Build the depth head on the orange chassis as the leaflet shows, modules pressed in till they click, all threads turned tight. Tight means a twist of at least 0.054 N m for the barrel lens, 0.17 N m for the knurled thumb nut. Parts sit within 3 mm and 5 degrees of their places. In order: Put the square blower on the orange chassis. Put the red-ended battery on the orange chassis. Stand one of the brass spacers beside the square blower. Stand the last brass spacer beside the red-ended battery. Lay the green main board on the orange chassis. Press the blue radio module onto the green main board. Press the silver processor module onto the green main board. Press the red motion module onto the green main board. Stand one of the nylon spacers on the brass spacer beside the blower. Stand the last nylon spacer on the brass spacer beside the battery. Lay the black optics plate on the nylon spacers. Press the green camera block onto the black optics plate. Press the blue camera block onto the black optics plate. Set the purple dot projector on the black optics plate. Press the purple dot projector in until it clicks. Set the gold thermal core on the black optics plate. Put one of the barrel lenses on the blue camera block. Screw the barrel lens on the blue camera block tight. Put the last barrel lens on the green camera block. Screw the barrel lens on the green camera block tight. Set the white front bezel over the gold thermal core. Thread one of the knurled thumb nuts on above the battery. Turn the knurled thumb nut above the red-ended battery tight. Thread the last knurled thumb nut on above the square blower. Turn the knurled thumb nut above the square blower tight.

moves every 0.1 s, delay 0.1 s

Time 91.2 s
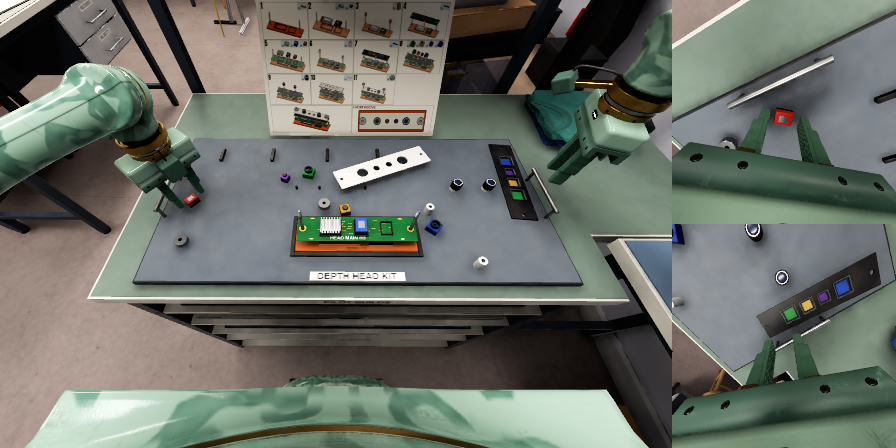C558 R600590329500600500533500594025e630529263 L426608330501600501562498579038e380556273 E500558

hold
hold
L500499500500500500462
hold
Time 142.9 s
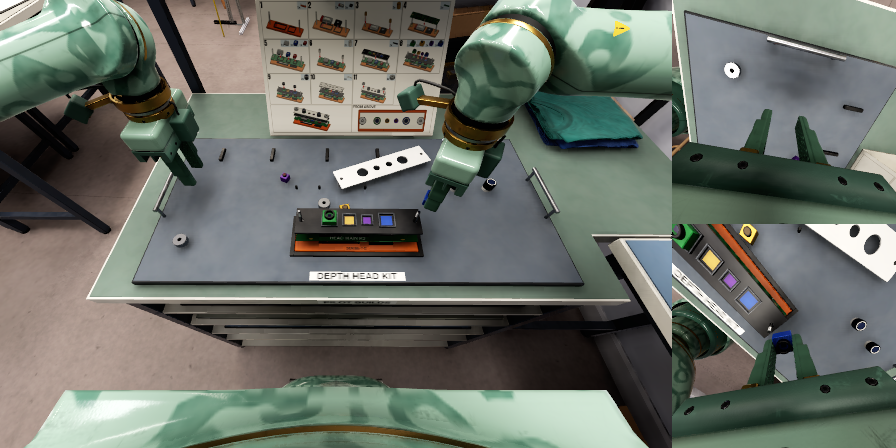C558 R538585311501600500540500592023e607525290 L437589330500600500501500600033e383541281 E500558

R470509496500477500500
R477511496500483501500
R484511497501487501500
R492510498
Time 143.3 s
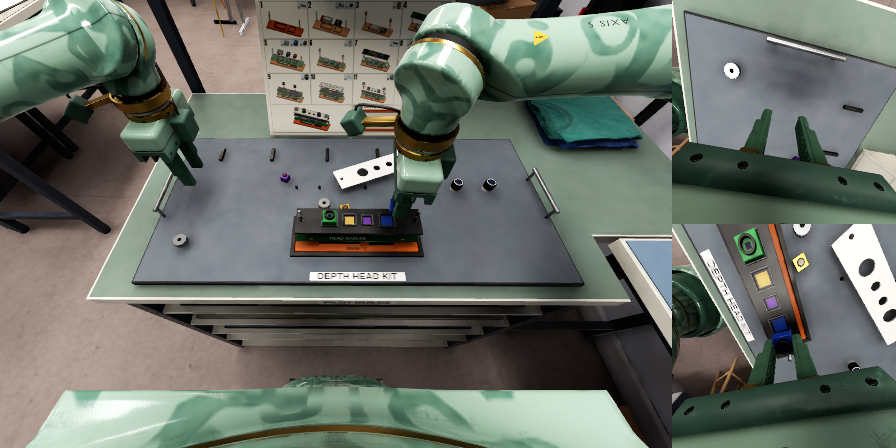C558 R526588310501600500509500600023e596525297 L437589330500600500501500600033e383541281 E500558

R497509499500498500500
R500506500
hold
hold
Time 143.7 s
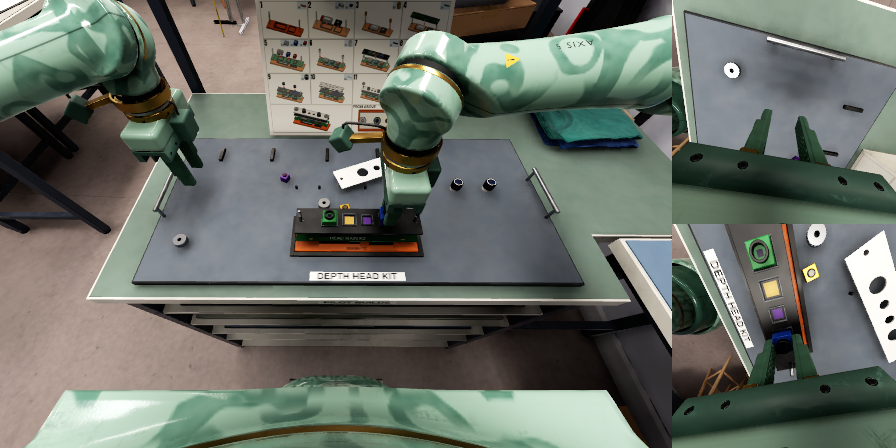C558 R523593309501600500501500600023e593527298 L437589330500600500501500600033e383541281 E500558

R500499499
hold
R501501499500499501500
R501503499
R501504499
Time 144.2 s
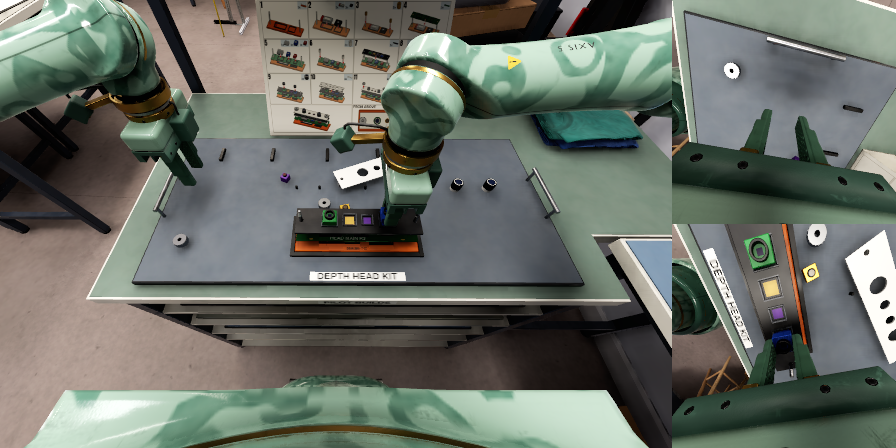C558 R523593309500600500500500600023e594527298 L437589330500600500501500600033e383541281 E500558

R500504499
R500504499
R500504499
R500503500
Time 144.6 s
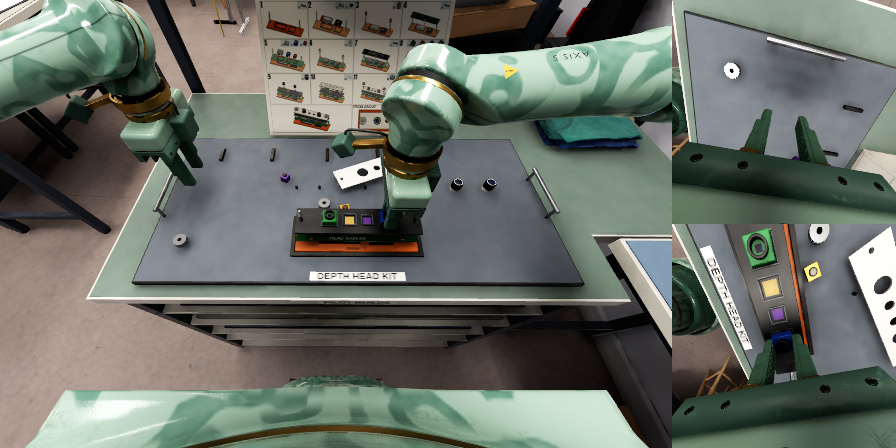C558 R523595309500600500500500600023e594528298 L437589330500600500501500600033e383541281 E500558

hold
hold
R500503499
R501505499
R501508500
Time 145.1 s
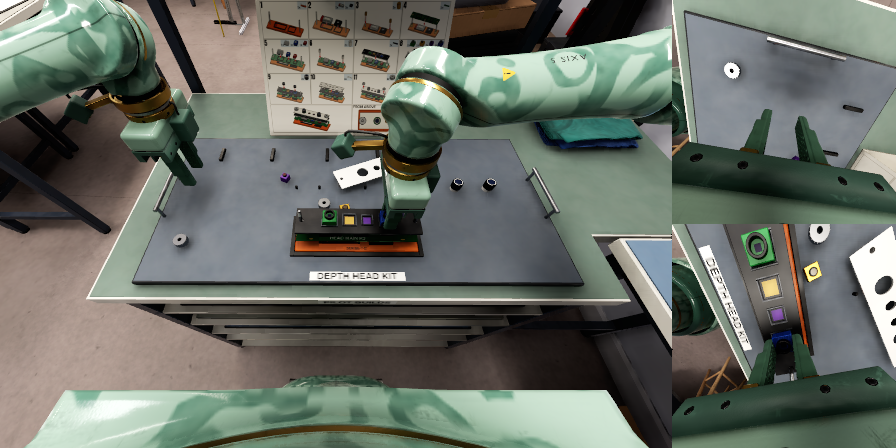C558 R523595309500600500500500600023e594529298 L437589330500600500501500600033e383541281 E500558

R501510500
hold
hold
R501504499
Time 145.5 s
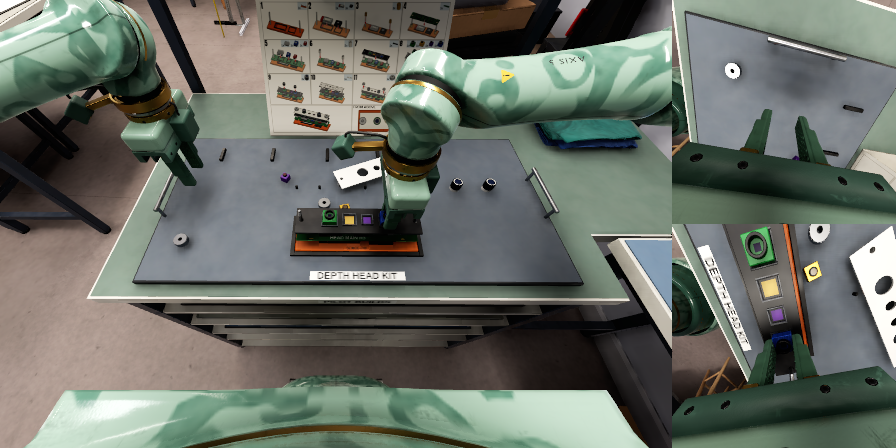C558 R523596309500600501500499600023e594529299 L437589330500600500501500600033e383541282 E500558

R501500499500500500510
hold
hold
R500499499
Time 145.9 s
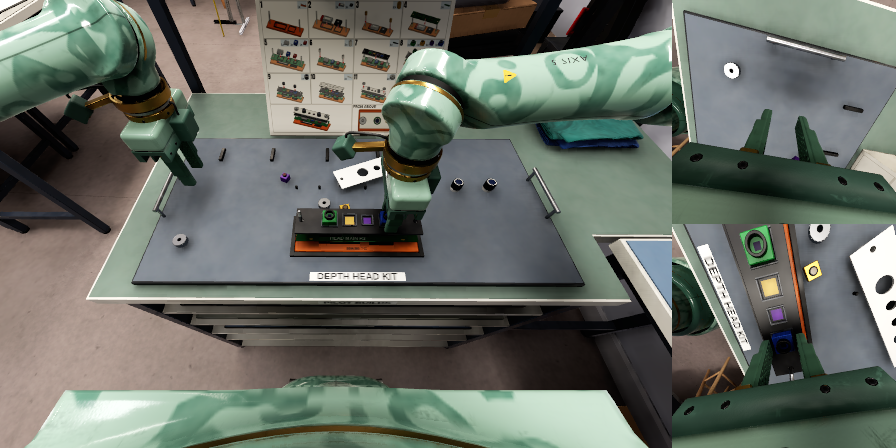C558 R524596309500600500500500600033e594529298 L437589330500600500501500600033e383541281 E500558

hold
hold
R501485500 L511502504500504500497
R506472501 L523506509500508500500
R525474507 L535509514500512500500
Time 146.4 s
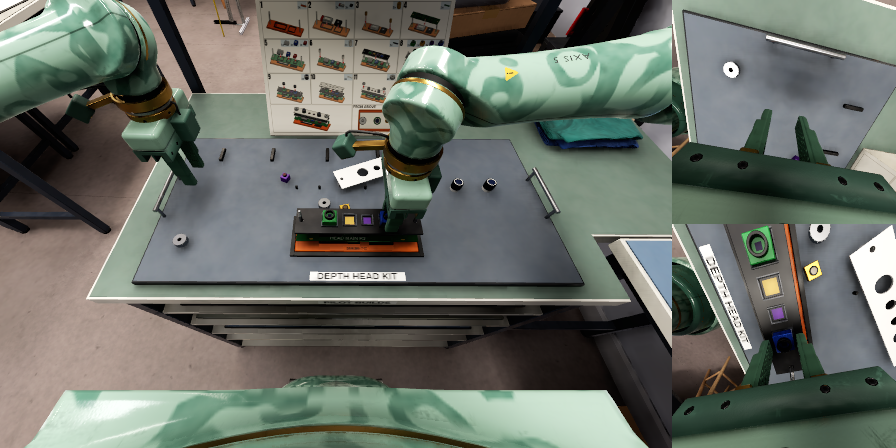C558 R524593309500600501500499600033e595527298 L438590331500600500504500600033e384541282 E500558

R546484513 L544512518500515499500
R557491516 L549515520501517499500
R560495517 L548517519501517499500e542520523
R560498518500500500500 L542518516501515500500
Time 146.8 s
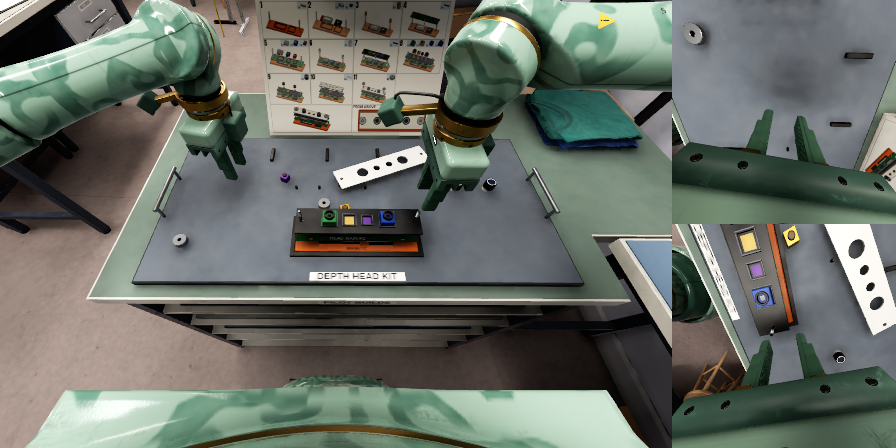C558 R540585314500600501500499600033e608523289 L456595338501600500525500597030e398546293 E500558

R561501518 L536517514501512500500
R561505518 L526513511501509499500
R559508518 L517509507501506499500
R554508516 L508504503
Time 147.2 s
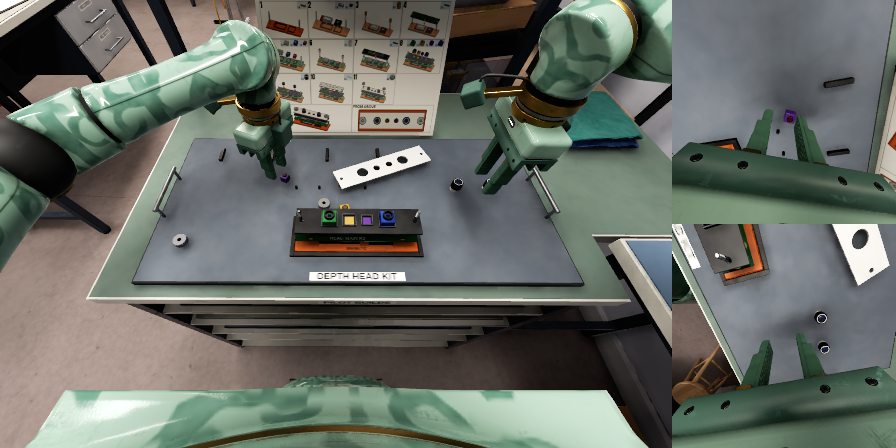C558 R563585321499600500500500600033e622524275 L471602343501600499541500591030e413552300 E500558

R548507514 L503500501501501500500
R536505511 L500499500
R524503507
R512502504
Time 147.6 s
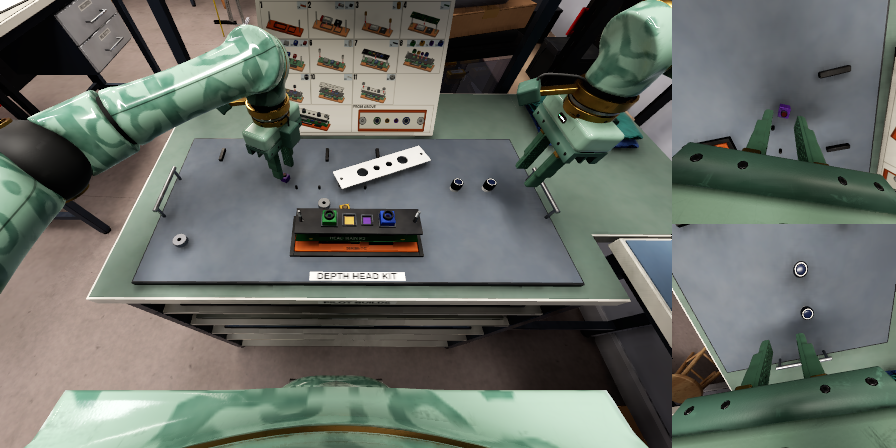C558 R587589328499600500500500600033e627526268 L474603345501600500545499589030e416553300 E500558

R504500501500500500500
hold
hold
L500507500
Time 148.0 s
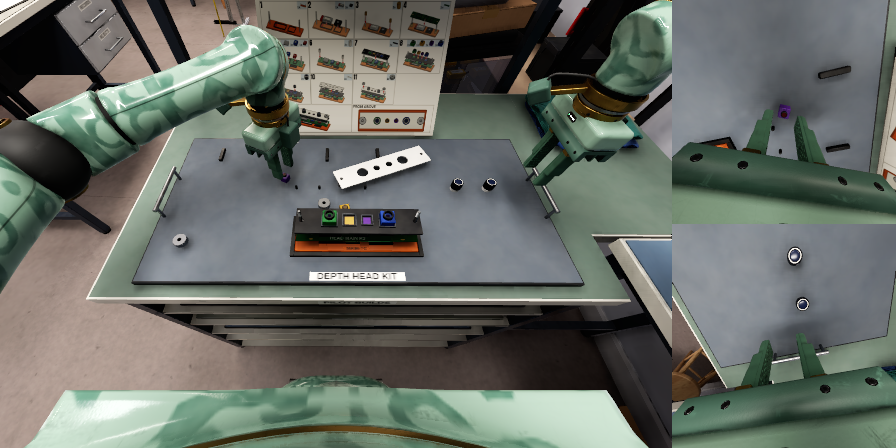C558 R590589329499600500500500600033e628527267 L474603345501600501545499589030e416553300 E500558

L500513500500501499500
L500514500
L499511499500500500500
L500506499
